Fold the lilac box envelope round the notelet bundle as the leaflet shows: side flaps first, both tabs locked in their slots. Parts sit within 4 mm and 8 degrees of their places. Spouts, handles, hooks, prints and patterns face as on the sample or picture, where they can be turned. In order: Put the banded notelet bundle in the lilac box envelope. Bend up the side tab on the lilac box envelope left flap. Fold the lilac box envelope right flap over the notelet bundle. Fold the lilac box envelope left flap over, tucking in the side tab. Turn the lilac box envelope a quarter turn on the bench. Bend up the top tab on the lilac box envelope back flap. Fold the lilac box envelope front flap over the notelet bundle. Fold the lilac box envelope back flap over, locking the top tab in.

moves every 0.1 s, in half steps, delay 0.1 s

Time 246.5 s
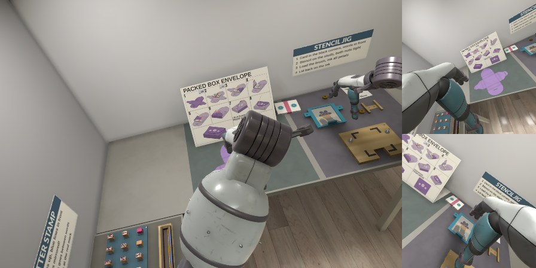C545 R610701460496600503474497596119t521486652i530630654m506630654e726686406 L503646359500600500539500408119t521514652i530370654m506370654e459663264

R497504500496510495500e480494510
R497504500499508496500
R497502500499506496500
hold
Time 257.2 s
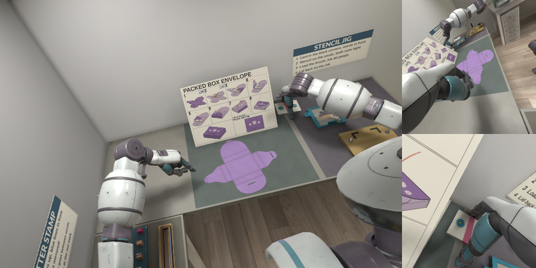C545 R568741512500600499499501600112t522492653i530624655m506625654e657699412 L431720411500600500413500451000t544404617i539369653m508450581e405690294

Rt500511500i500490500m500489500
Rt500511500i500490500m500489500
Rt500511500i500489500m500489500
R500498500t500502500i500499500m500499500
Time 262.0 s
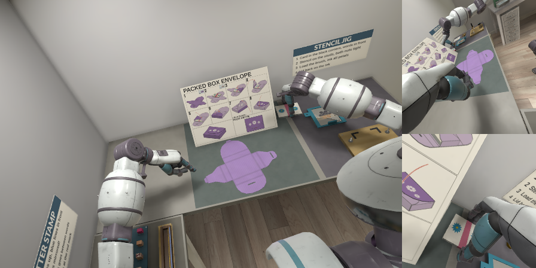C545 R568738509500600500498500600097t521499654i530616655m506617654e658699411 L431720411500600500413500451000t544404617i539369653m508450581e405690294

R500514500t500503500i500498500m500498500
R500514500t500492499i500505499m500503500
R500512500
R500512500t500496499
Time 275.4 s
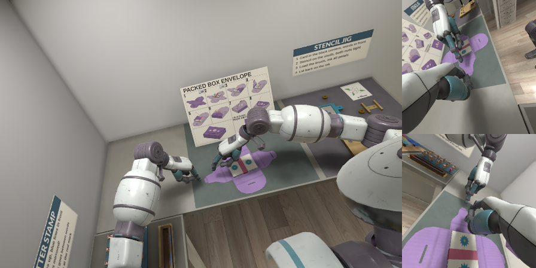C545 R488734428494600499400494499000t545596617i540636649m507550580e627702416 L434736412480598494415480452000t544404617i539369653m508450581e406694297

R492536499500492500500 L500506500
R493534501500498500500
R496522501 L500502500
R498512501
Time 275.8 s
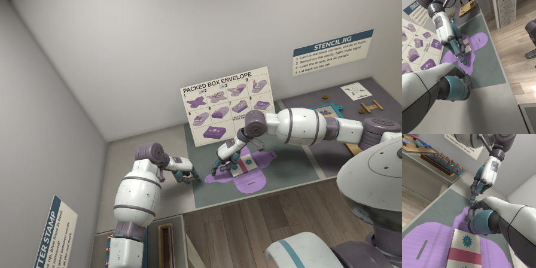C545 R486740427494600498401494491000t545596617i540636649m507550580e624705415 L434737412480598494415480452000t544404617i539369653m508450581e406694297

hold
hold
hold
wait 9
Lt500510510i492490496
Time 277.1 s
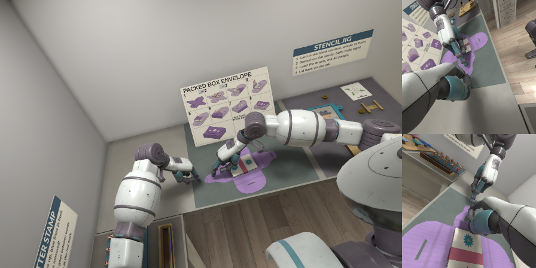C545 R486741427494600498401493491000t545596617i540636649m507550580e624706415 L434737412480598494415480452000t544404617i539369653m508450581e406694297

hold
Li494490496
Li499493497
hold
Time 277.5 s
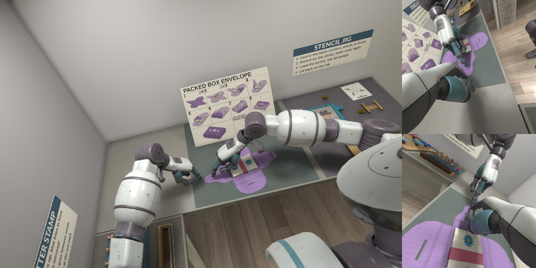C545 R486741427494600498401493491000t545596617i540636649m507550580e624706415 L434737412480598494415480452000t544414627i531359649m508450581e406694297

hold
hold
Li500498499
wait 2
Lt500490490i508507502
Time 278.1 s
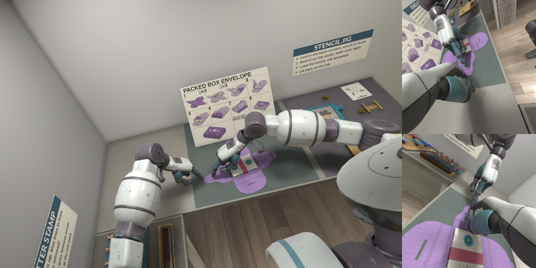C545 R486741427494600498401493491000t545596617i540636649m507550580e624706415 L434737412480598494415480452000t544414627i532356648m508450581e406694297

hold
hold
hold
hold
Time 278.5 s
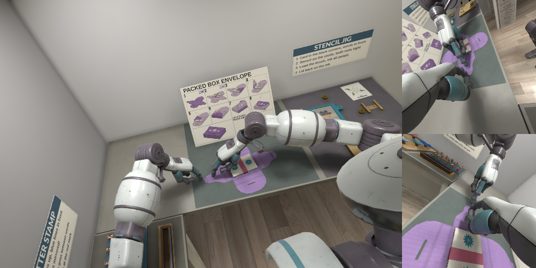C545 R486741427494600498401493491000t545596617i540636649m507550580e624706415 L434737412480598494415480452000t544405618i539363650m508450581e406694297

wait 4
R500506500 L500504500
R498512501 L502510499
R500520503 L504516499
R500522503 L504518499
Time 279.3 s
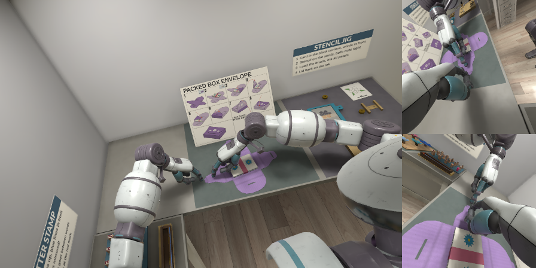C545 R486743428494600498401493491000t545596617i540636649m507550580e624706414 L434738412480598494415480452000t544404617i540363650m508450581e406694296

R501520502 L504516499
R500516500i500499501 L502512499
L502506499
Ri500499501 Li501500500
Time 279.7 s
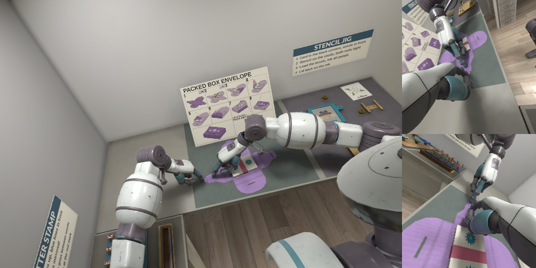C545 R486746428493600498401493491000t545596617i540637649m507550580e624708413 L435740411481598494415480452000t544404617i539364650m508450581e407695296

R498510501
Ri500498501
hold
Ri500498501 L501504502
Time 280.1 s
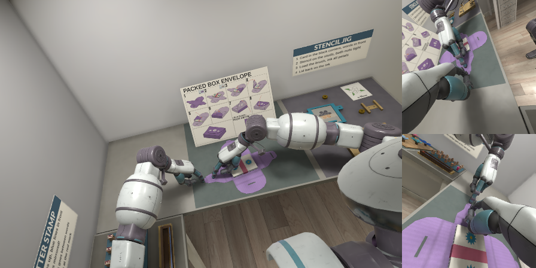C545 R486746428491600498401491491000t545596617i540637649m507550580e625709413 L435741411481598495415481452000t544404617i539364650m508450581e407695296

R498508501 L508502503i502500500
R498506501i500498501 L512500505
L514500507
Ri500498501 L512500505i501499499
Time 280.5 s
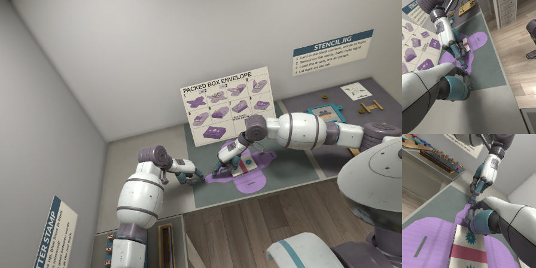C545 R486746428491600498401491491000t545596617i540637650m507550580e625709413 L436740412481598494415481452000t544404617i540366651m508450581e407696296

L508500503i501497498
L504498502i501495498
Ri500498500 Li501494498
Li501494498
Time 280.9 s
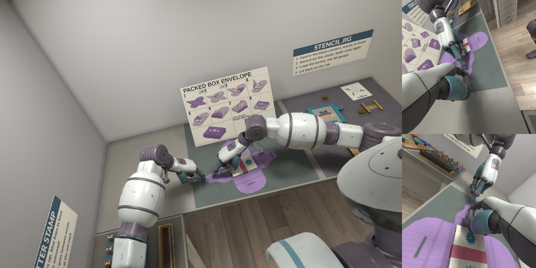C545 R485746428492600498401491491000t545596617i541636650m507550580e625709413 L437740412480598494415480452000t544404617i540369651m508450581e407696297

Li501493497
Li501492497
Ri499498501
L504496502i501490497
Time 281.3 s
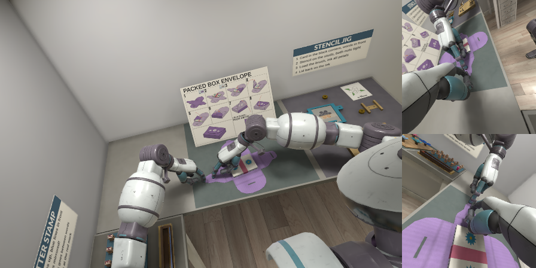C545 R485746428492600498401492491000t545596617i541636649m507550580e625709413 L437740412480598494415480452000t544404617i540368651m508450581e407696297

L504492502i501490496
L504488502500500497500
L503490500500500494500i500490496
L493500498502500490500
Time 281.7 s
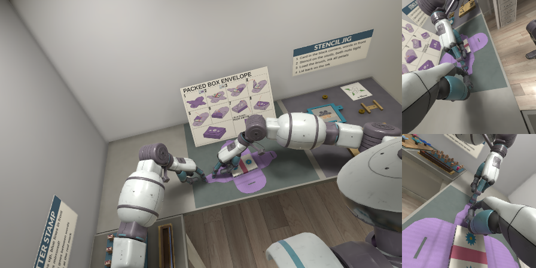C545 R485746428492600498401492491000t545596617i540636649m507550580e625709413 L437738412481598494415480452000t544404617i541364649m508450581e407696297

L480512496504500489500i500498499
L478524496504500486500i500505502
L485528498505500485500i500506503
Ri500498502 L497524500504500489500
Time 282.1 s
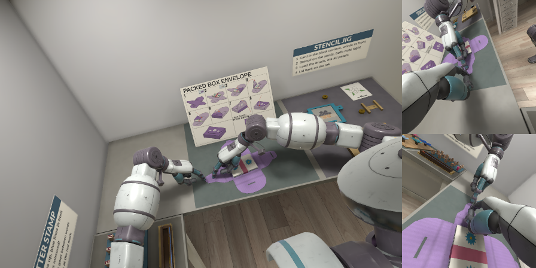C545 R486746428492600498401492491000t545596617i540636649m507550580e625709413 L435741412489599496413489452000t544404617i540361648m508450581e407696295

L504512502502500493500
L508502503503500492500
Ri499500500 L505502503504500489500
L505504503504500489500
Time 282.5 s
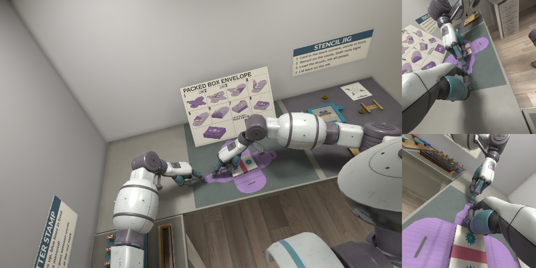C545 R486745428491600498401491491000t545596617i540636650m507550580e625709413 L436743412496600499413496451000t544404617i540365650m508450581e407698293

L511506504504500489500i500499499
L519508507504500489500e502504499
L524508509502500490500e501506502
Ri500500499 L517510507
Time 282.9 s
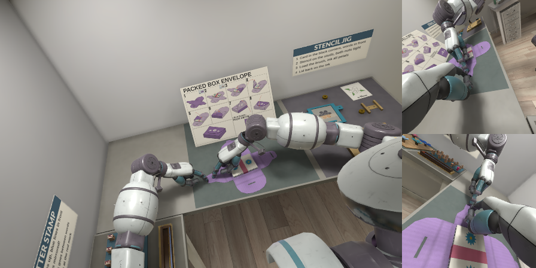C545 R486745428492600498401491491000t545596617i540636650m507550580e625709413 L439744413504600501413504451000t544404617i540365650m508450581e408699292

L508514503i500498499
Ri500499500 L501510502i500499500
Ri500498501
L500496500500500503500
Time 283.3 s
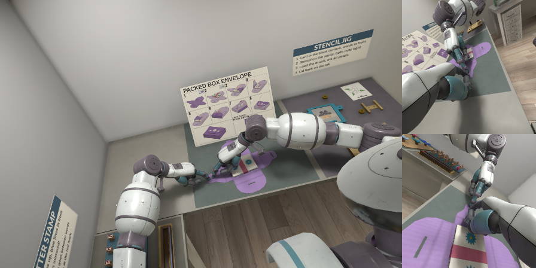C545 R486746428492600498401492491000t545596617i540637649m507550580e625709413 L441745413505600501413505451000t544404617i540364649m508450581e408700293

R500504500i500498501 L500488500500500506500
R500494500e495484507 L498476501498500510500
R503484500 L497470500495500512500
R515474505502500493500 L487474498495500515500
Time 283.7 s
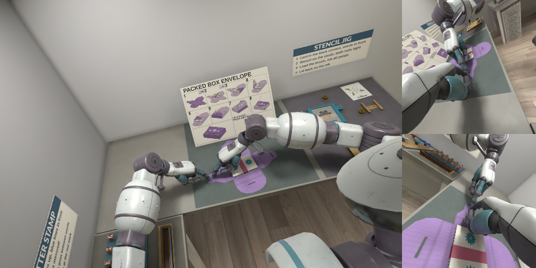C545 R486745428492600498401492491000t545596617i540636650m507550580e625708414 L441742413501600501413501451000t544404617i540363649m508450581e408699293

R529474509503500492500i500500499 L481484493495500515500
R528480510i500501500 L482492495496500511500
R515490505 L492496497
Ri500501500
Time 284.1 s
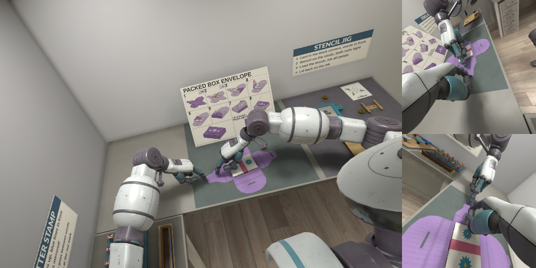C545 R490740430496600500400496491000t545596617i540636650m507550580e627704415 L437739412492600498413492451000t544404617i540363649m508450581e407696294

R500500500499500498500
hold
hold
hold
R536508511498500507500 L500504500498500507500
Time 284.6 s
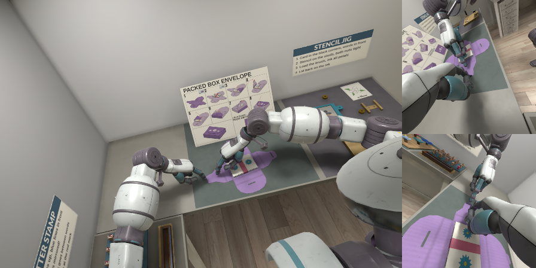C545 R491740430497600499400497491000t545596617i540636650m507550580e627704415 L437739412492600498413492452000t544404617i540363649m508450581e407696294

R565518520496500514500 L497508500496500511500
R560526519 L500510500
R525528507 L503512500
R499524498 L500514500
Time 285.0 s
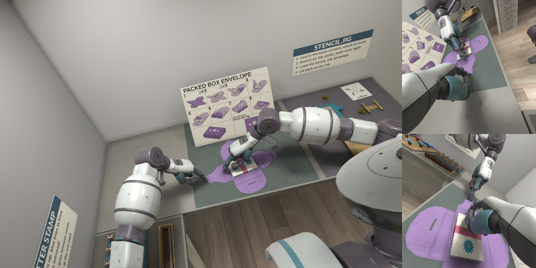C545 R500743432490600498401490491000t545596617i540636650m507550580e638708412 L437740412487599496413487452000t544404617i540363649m508450581e407696295

R496522498e502504499 L499512498
R498512501500500500500e501498502 L504504502
L511500504i500501500
L512502505
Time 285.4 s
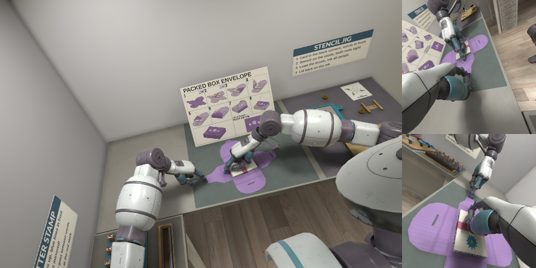C545 R499746432489599497401489491000t545596617i540636649m507550580e639709412 L437742412487599496413487452000t544404617i540363649m508450581e407697295

L512502505
L508500503i501497499
Ri500499501
Ri500499501 L504500502
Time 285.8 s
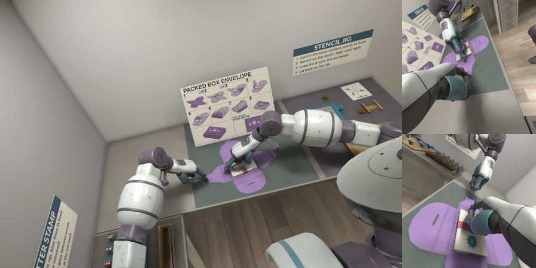C545 R499746432489599497401488491000t545596617i540637649m507550580e639709412 L439742413487599496413487452000t544404617i539369651m508450581e407697296

Li502494498
Li502492497
L501500502500500500500i502491497
Li502491497
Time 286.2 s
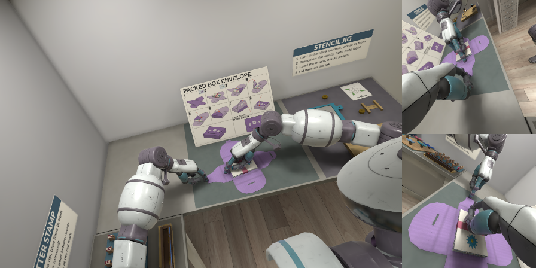C545 R499746432488599497401488491000t545596617i540637650m507550580e639709412 L439741413487599496414487452000t544404617i539370651m508450581e407697296

Li502490496
Ri500499500 Li502489496
Li502488496
Ri499499500 L503500500502500496500i502488496
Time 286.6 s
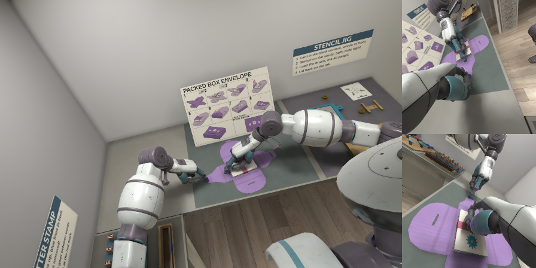C545 R499746432488599497401488491000t545596617i540636650m507550580e639709411 L439741413486599496414486451000t544404617i540368651m508450581e407697296

L501500502504500489500i502488495
L498500501506500479500
L496502501507500472500i501488495
Ri500501499 L498502501511500467500i501487494
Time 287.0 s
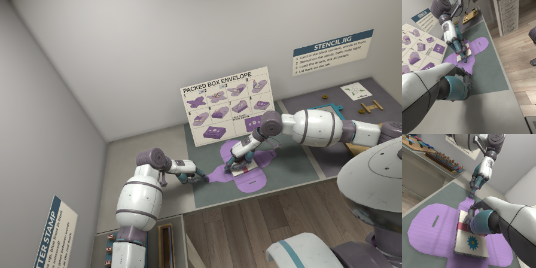C545 R500746432488599497401488491000t545596617i539635650m507550580e639709411 L439741413493600498413493451000t544404617i541367651m508450581e407698295

L505500503512500463500i501487494
L515496505513500460500
Ri501500500 L524492509511498461500e509524486
L532492512511498467500
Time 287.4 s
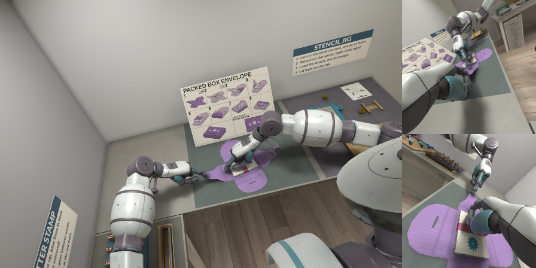C545 R499746432488599497401488491000t545596617i539634649m507550580e639709411 L440740413517598506414518452000t544404617i541363649m508450581e408701290

L539492514509500474500i500493497
L536492514505500482500i499495497
Ri501500501 L528492510504500489500i499497499
L517496507i499501500
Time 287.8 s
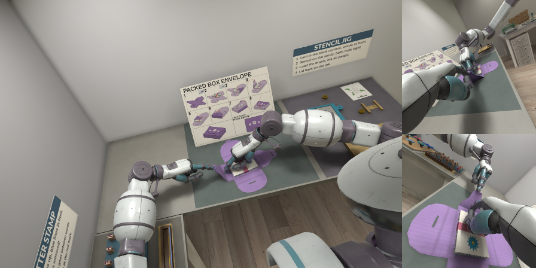C545 R500746432488599497401488491000t545596617i540635649m507550580e639709411 L448738415537592511420537454000t544404617i541353644m508450581e411706290

Ri500501501 L508500503500500497500i500504502
Ri501503500 L501500502i499512505
Li499510505
Ri501503499
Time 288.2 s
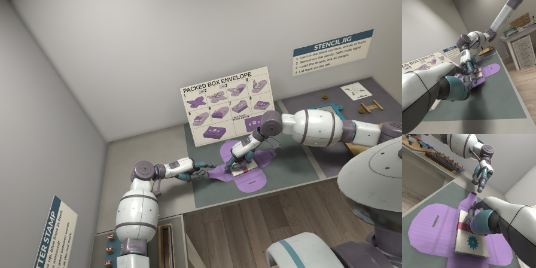C545 R500746432488599497401488491000t545596617i540636650m507550580e639709411 L450737416539591512421540454000t544404617i541356646m508450581e411708291

Ri500503498
hold
hold
Ri500498501
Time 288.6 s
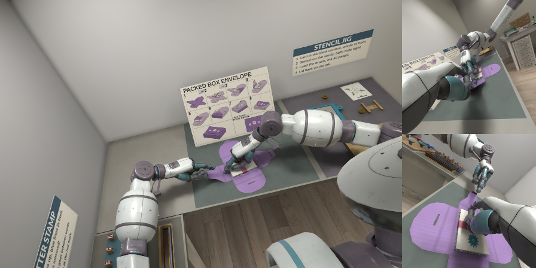C545 R500746432489599497401488491000t545596617i541640648m507550580e639709411 L450737416539591512421540454000t544404617i540363650m508450581e411708290

Ri500497501
Ri499496502 L498502501
Ri499496502
Ri499496502
Ri500496502
hold
R500506500 L495488497500498503500
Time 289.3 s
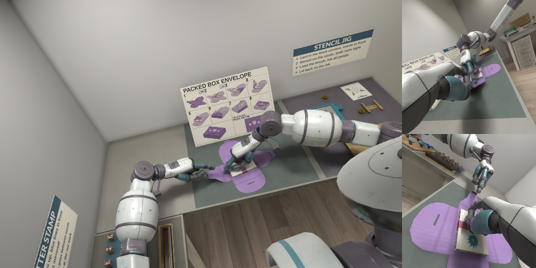C545 R499746432489599497401488491000t545596617i540638649m507550580e639709411 L450737416539591512421540454000t544404617i540363650m508450581e411708291

R500502500i500497501 L489472494498494507500
R501496502 L491466492498494507500
R501490502i499497501 L496476495497498505500
R510478505502498493500i499496501 L507486502497500508500
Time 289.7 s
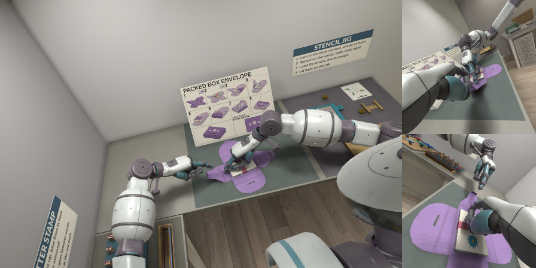C545 R499746432489599497401489491000t545596617i540637650m507550580e639709412 L448732415535593512421536451000t544404617i540363650m508450581e409704289

R519462510504498489500 L519486507496500511500
R543458518505498485500i500501499 L542488514496500514500
R566464524505496482500 L562496522493500517500e503496537
R589476531505498482500 L583506531495500518500e508504552
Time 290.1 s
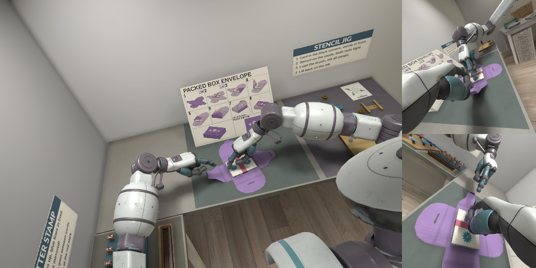C545 R506739435497600500401497490000t545596617i540635650m507550580e640703414 L453730417528596509418528450000t544404617i540363650m508450581e409702291

R600484535504498486500 L593512536495500518500e515510559
R605492535502500487500 L598518536495500515500e521520564
R605492535504500489500 L598516536496500514500e526520565
R604492534504500489500 L598522533498500510500e529524563
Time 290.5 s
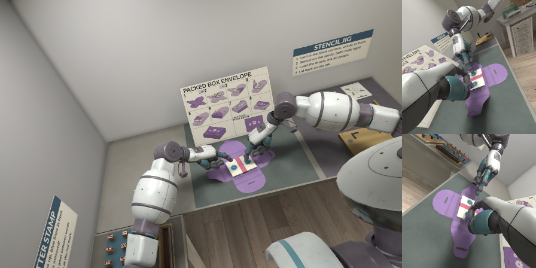C545 R526736442507600503401507489000t545596617i540636649m507550580e652697414 L472733424516599505415516449000t544404617i540363650m508450581e412704303

R605492535502500490500 L596522533498500507500
R603494535502500490500 L590526530498500504500
R601498533502500487500e559478483 L583530528500500503500
R585506527502500487500e551478485 L564536521
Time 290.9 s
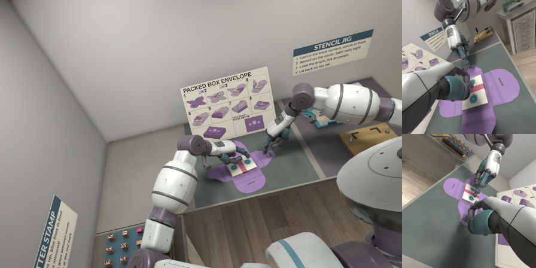C545 R547734449513599505402513489000t545596617i540636649m507550580e666692410 L490738430511599503415511449000t544404617i540363650m508450581e418709315

R564516521502500490500e535486488 L540542513501500502500
R537524512502500493500 L517540507
R519526507 L505534503
R505522503500500497500 L498522501
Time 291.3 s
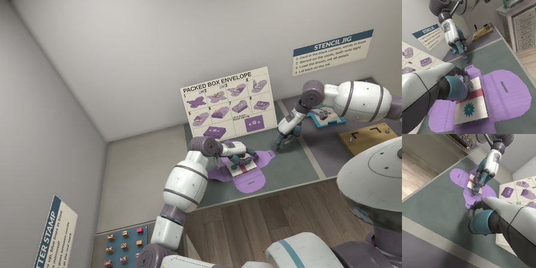C545 R559738452519598507402519489000t545596617i540636649m507550580e674690408 L498745433510599503414510449000t544404617i540363650m508450581e422714320

R500514500 L499514498
R497506500 Li500501500
Li500502501
L500508500
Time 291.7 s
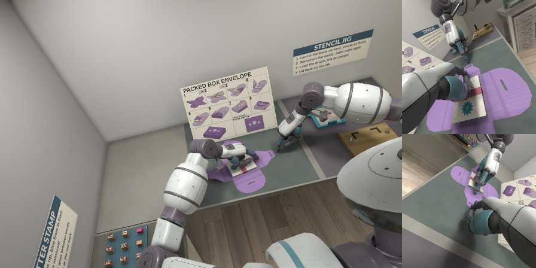C545 R560740452519598507403520489000t545596617i540636649m507550580e674691407 L498747432511599504415512449000t544404617i540362649m508450581e423716319

Li501503501
hold
R497504500i501500501 Li501503501
R492502499
R485500498i501501500 Li500504501
R483500496
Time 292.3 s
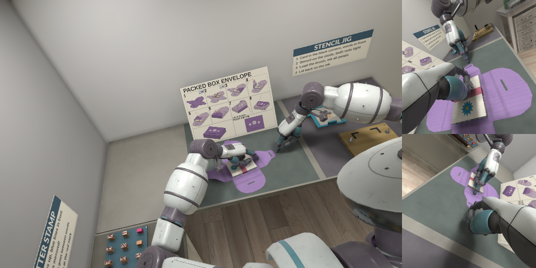C545 R559740452519598506402519489000t545596617i540635650m507550580e674691407 L498747433512599505415512449000t544404617i540363649m508450581e423716319

R486500496i500502499
R492498497 Li500504502
R496496498 Li500505502
hold
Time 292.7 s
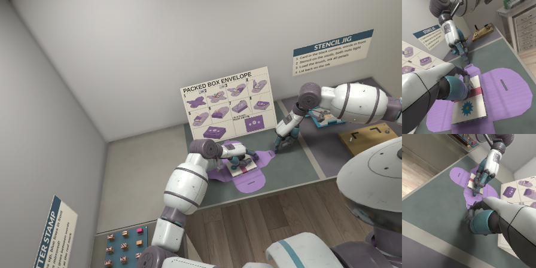C545 R557739452519598507403520489000t545596617i540634651m507550580e672691408 L498747433512599504415512449000t544404617i540363649m508450581e423716319

Ri501504498 Li500504502
hold
hold
R497494500i500505498 Li500505502
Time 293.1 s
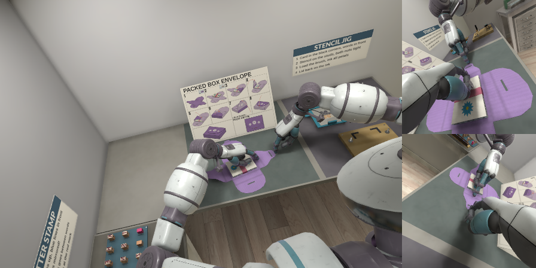C545 R557739452520598507403520489000t545596617i540634650m507550580e672691408 L498747433512599505415512449000t544404617i540363649m508450581e423716319

R497488500
R497482500i501506498
R494478500500500500500
R493474498i501506498
